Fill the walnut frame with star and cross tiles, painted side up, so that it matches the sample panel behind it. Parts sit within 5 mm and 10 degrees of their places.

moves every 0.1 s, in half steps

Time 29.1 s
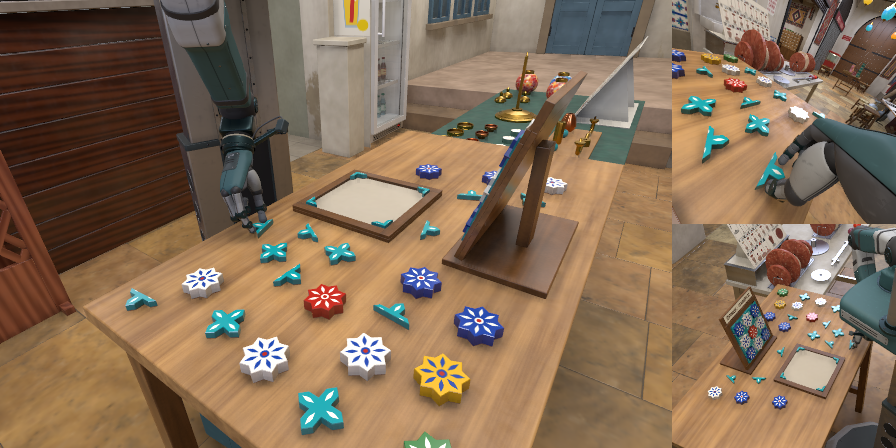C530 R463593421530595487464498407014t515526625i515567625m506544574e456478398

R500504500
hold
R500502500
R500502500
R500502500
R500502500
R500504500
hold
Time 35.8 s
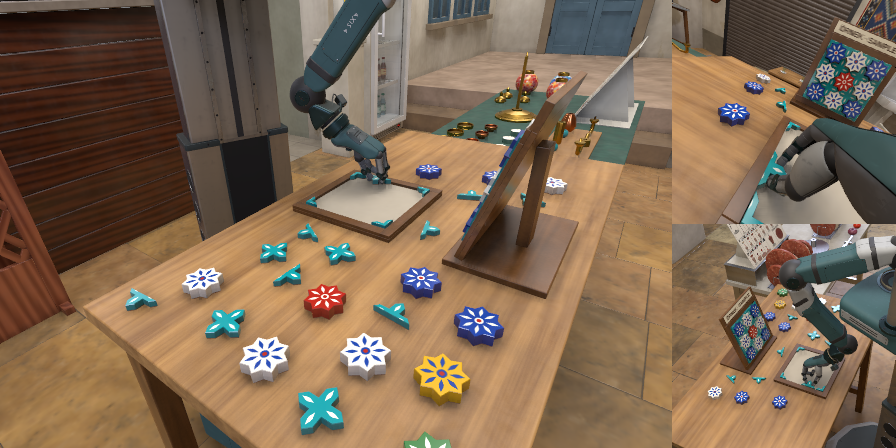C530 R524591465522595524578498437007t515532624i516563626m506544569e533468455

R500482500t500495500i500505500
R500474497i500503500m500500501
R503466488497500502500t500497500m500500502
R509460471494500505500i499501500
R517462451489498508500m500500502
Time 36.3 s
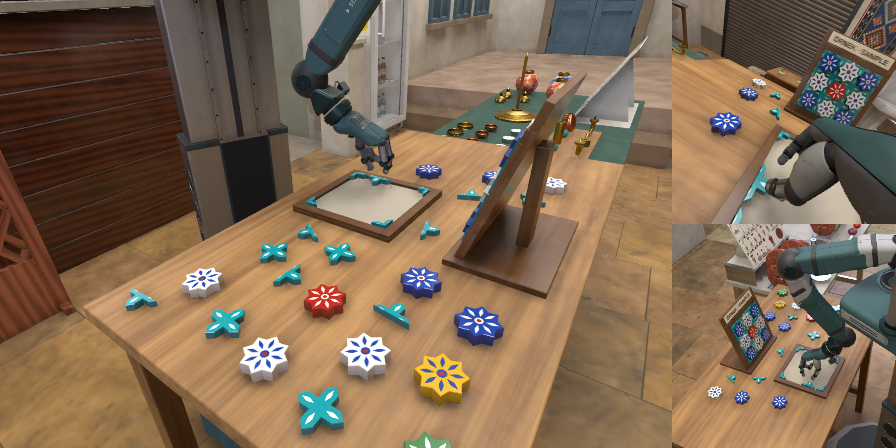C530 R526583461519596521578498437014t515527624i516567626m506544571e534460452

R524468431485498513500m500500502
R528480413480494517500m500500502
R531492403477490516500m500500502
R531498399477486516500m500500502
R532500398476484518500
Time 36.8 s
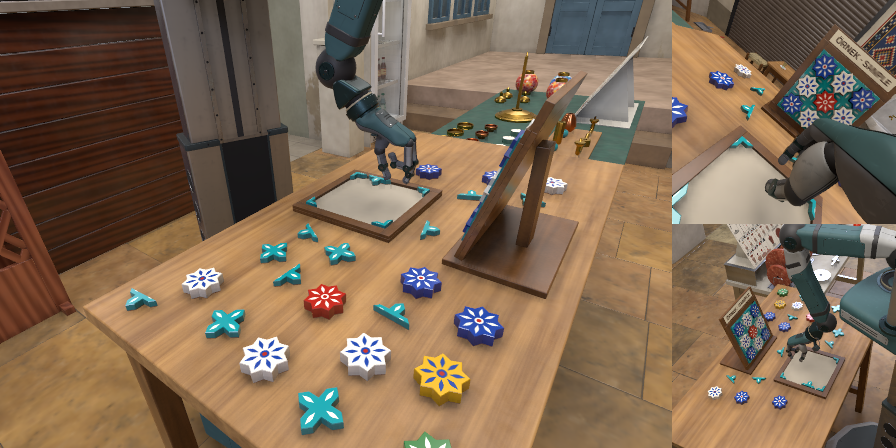C530 R533580437504600503583498444014t515527624i515568626m506544573e528444436

R531500396474482516500
R531498399476480515500
R527498407477482512500
R523500419478484511500
R516506439483488507500
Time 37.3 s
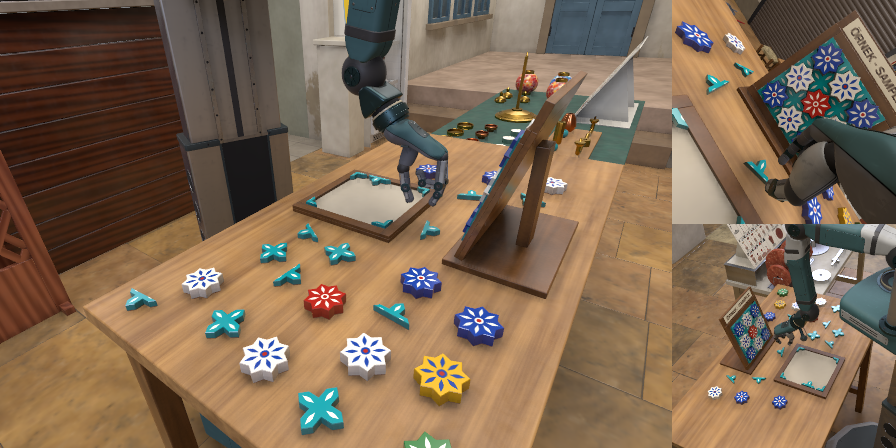C530 R540580414494599484591498458014t515527624i515568626m506544574e521440426

R511510460489492505500
R503508480494496502500
hold
hold
hold
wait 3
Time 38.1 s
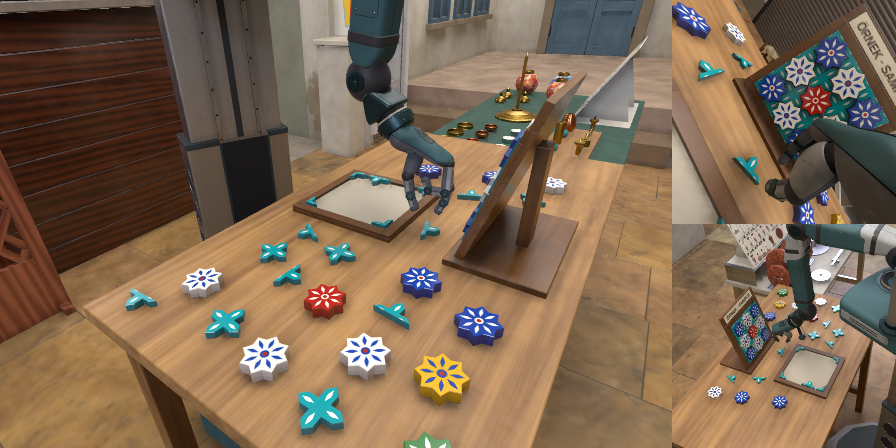C530 R541581409493597478592498462014t515527624i515568626m506544574e520441425

R500516500t500502500i500497500
R500532500t500503499i500495499m500500498
R498540501t500501500i500497500m499500500
R500540500t500503499i500496499m500500499
R498538501t500499500i500499500m500500501
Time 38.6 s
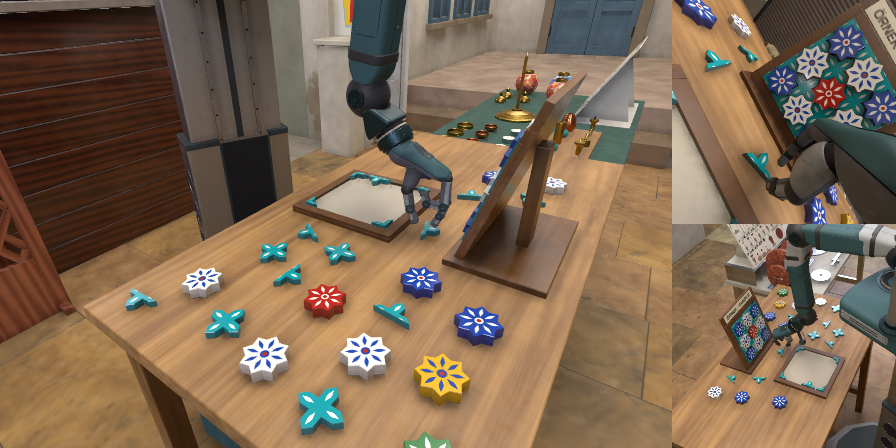C530 R541589409493597478592498462010t515529624i515564625m506543573e520449424

R498530501t500502500i500497499m500500499
R500518500m500500498
R500510500m500500497
Ri500501501m500500502
Rt500501500i500499500m500500502
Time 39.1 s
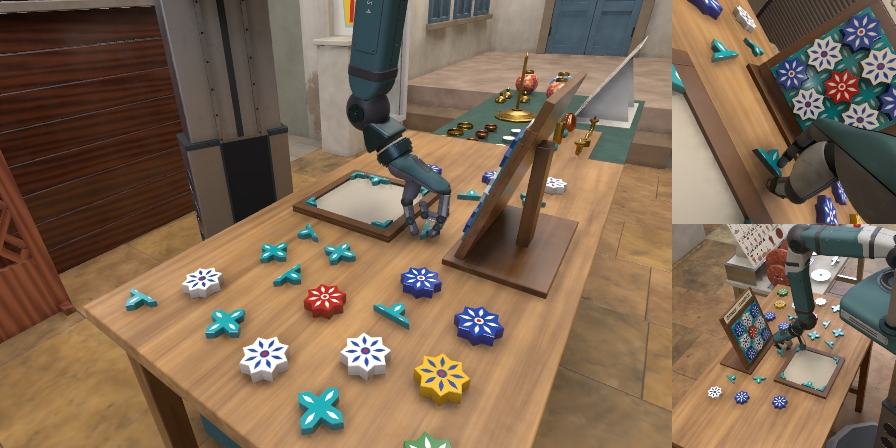C530 R541594409493597478592498462007t516530624i515562625m506544571e520454425

R500500500t500499501i500502501m500500503
Rt500502500i500498500m500501500
Rt499504500i500497500m500500501
Rt499505500i500495500
Rt500504500i501495500
Rt500504500i500496500
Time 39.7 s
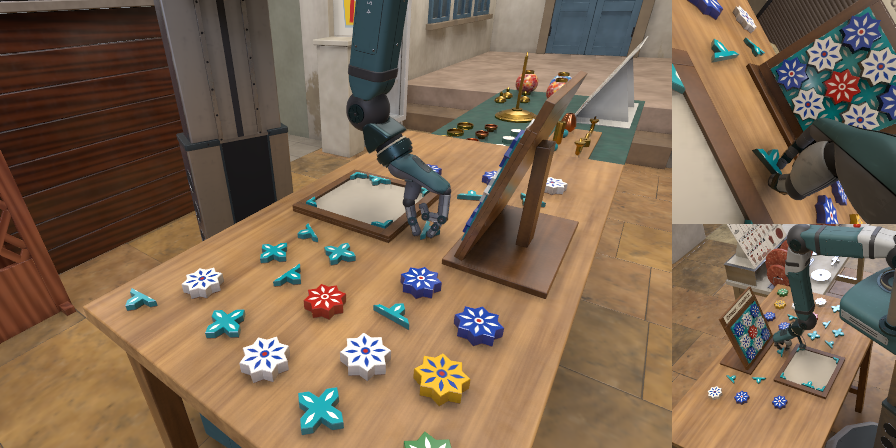C530 R541594409493597478592498462001t515535624i516558625m506543574e520454425

Rt500504500i500495500
Rt500504500i500495500
Rt500502499i500497499m500500499
Rm500500498
R500498500m500500497
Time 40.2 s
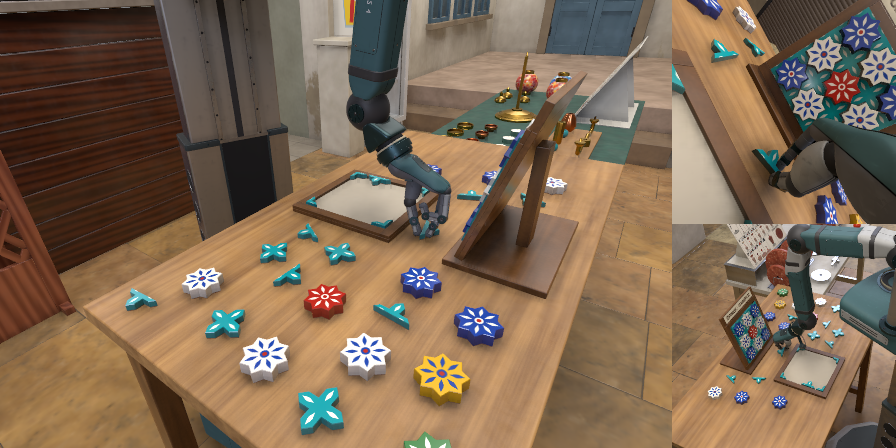C530 R541594409493597478592498462000t515536624i516556626m506543573e520454425

R500486500t501503499m500500497
R498472501t501504499i501497499m500500497
R489462508498498501500
R476460518
R459464532498498501500
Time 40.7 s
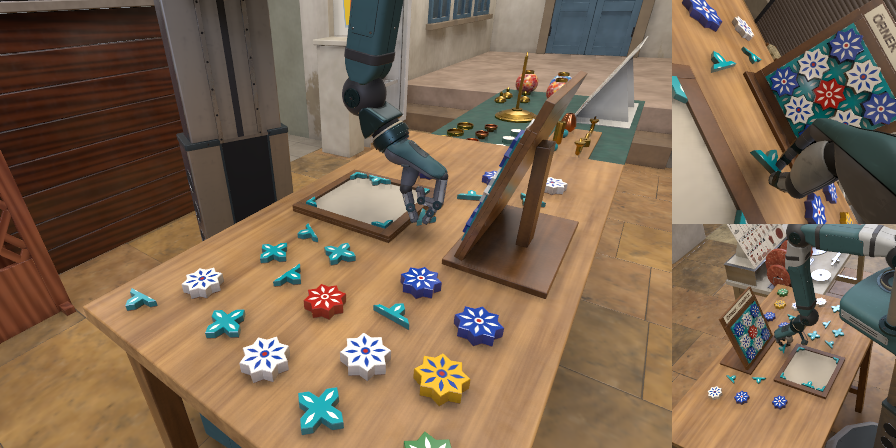C530 R539586411493597478593498463000t515536624i517556625m506544570e520447425

R444470545498498501500
R431484558498496501500
R422496563497496502500
R419502566497496502500
R418502567496496501500
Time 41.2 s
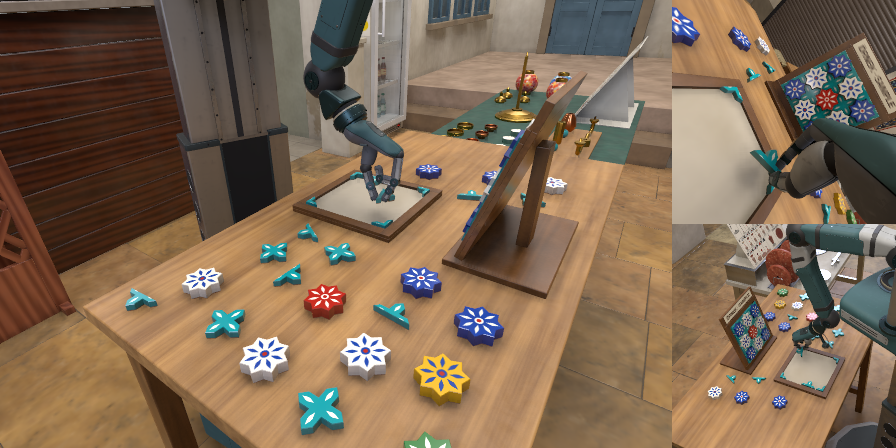C530 R520582425493597476594498466000t515536624i517556625m506544570e521448425

R418500567496496501500
R419502566497496502500
R426512558498496501500
R436522551498496501500
R450522541498496501500
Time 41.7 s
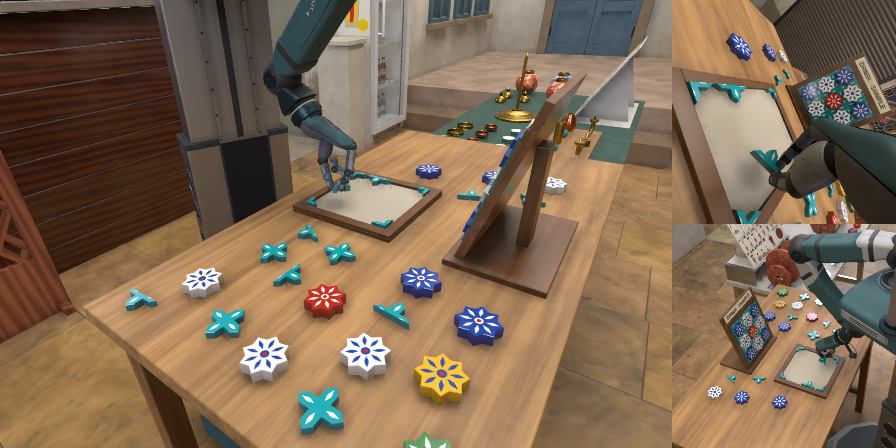C530 R500584441493596473595498470000t515536624i517556625m506544570e520465427

R467516526
R484510512
hold
R500500500
hold
hold
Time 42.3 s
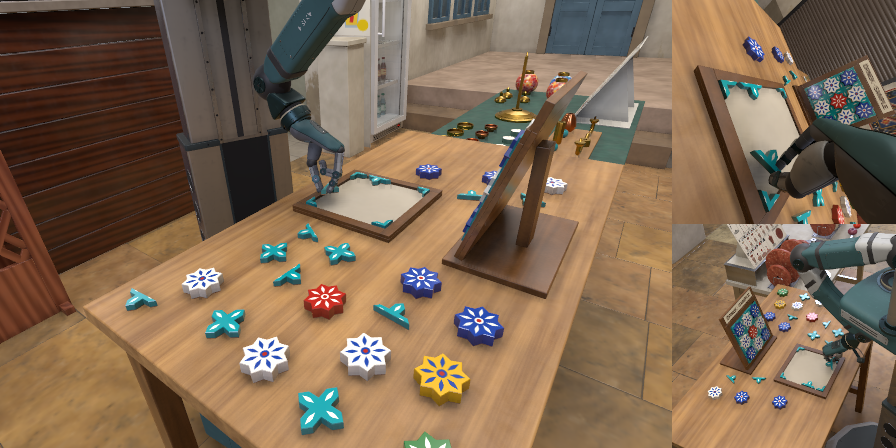C530 R496587445493596472596498471000t515536624i517556625m506544570e519471428

hold
hold
R499508498502504499500
R500516497504506499500
R502518499504506499500
R500518500503504498500
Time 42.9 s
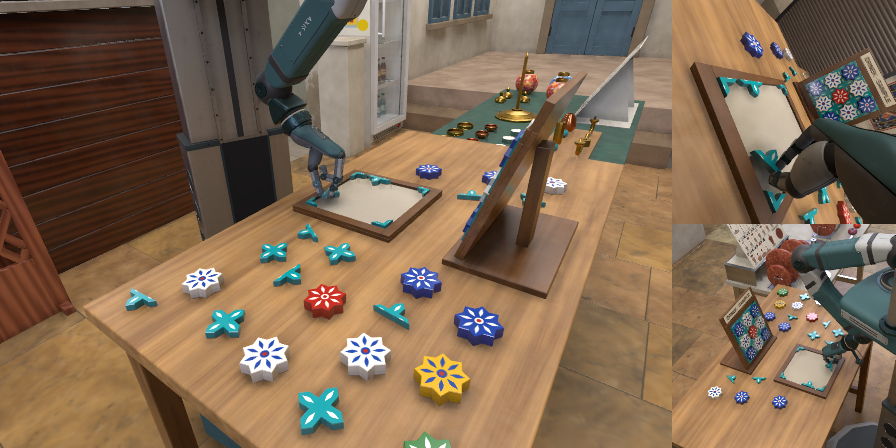C530 R496590445493597475594498467000t515536624i517556625m506544570e518472427

R498514501502502499500
R500510500
hold
R500502500
hold
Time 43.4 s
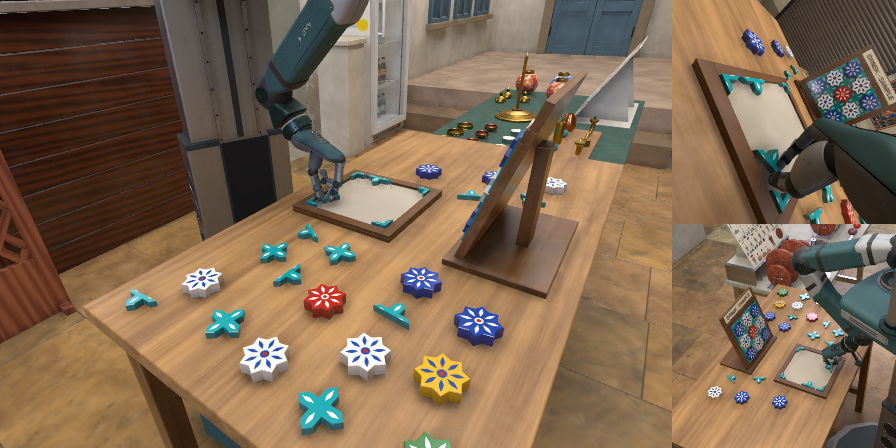C530 R496592445493597475594498466000t515536624i517556625m506544570e518474428

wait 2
Rt501502500i500498500
Rt499500500i500499500
Rt500498500i500502500
Rt500496500i500504500
hold
Ri499504500m500500501
hold
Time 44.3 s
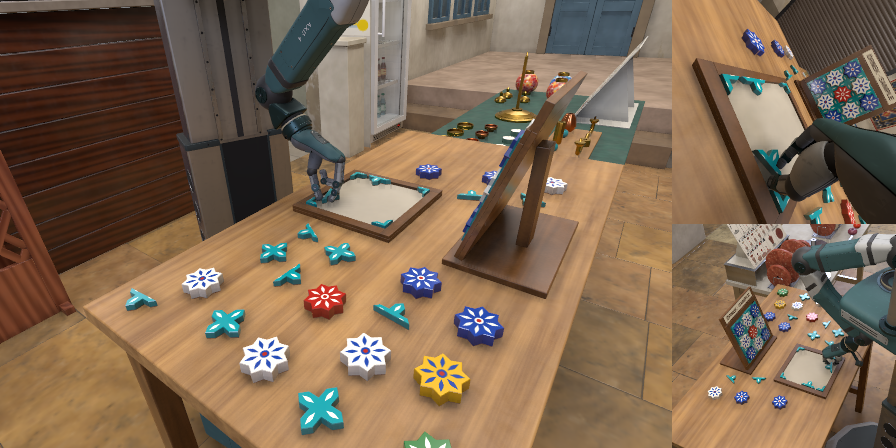C530 R496592445493597475594498466004t515533624i517559626m506544570e518474428

hold
R503498498508500511500m500500501
R506496495525502531500
R510494493537504545500m500500501
R508494494541506547500m500500501
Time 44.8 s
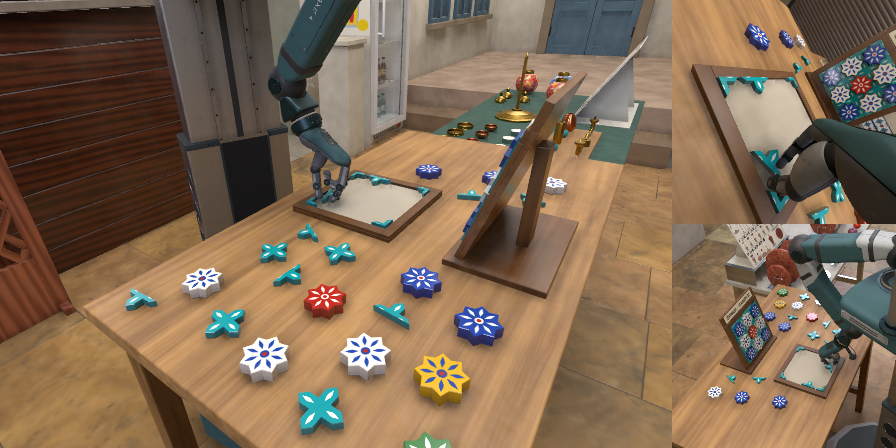C530 R497591445475596490592521467005t515532624i516560625m507544571e520460426

R503494498534510537500i500502500
R494494505520514518500
R488496511508516504500m500500501
R485500513504518499500m500500501
R487500512504516499500m500500501
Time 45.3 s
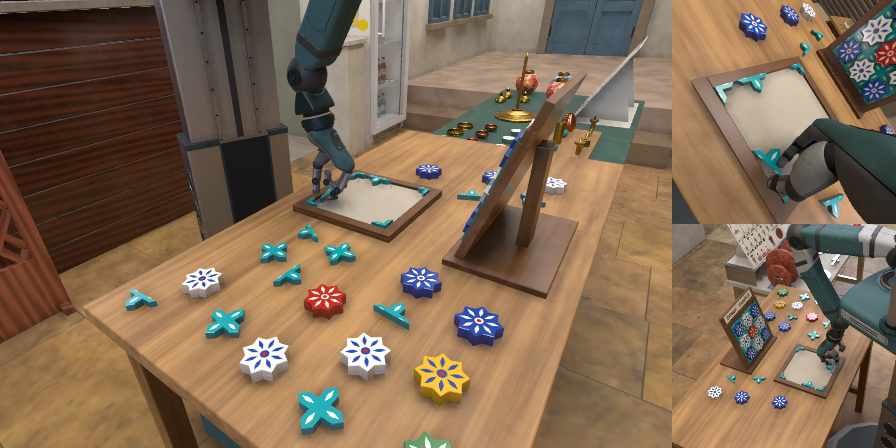C530 R495590446460591510584540463006t515532624i516562625m507544572e520451424

R488500511504514499500
R491500509502510499500
R494500505502508499500
R497500502
Ri500499500
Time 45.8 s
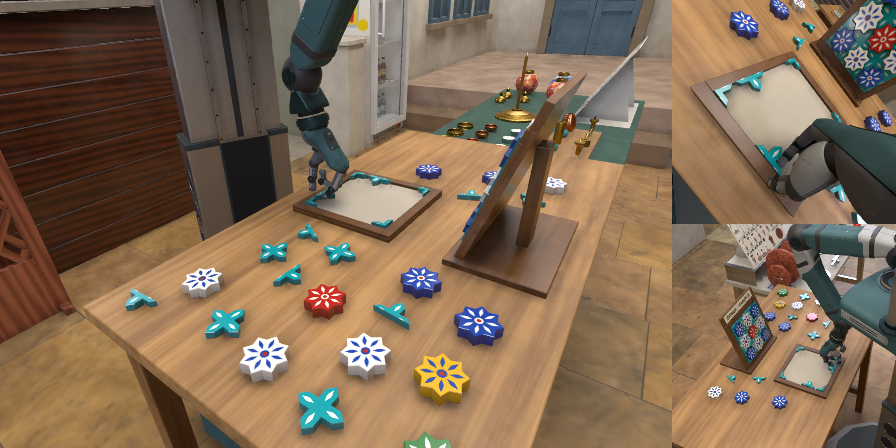C530 R493590449462591516579541455006t515532624i516563625m507544573e520452424

hold
Ri500498500
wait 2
R500500497t500499500i500499500
R503498493500502500500
R503494493
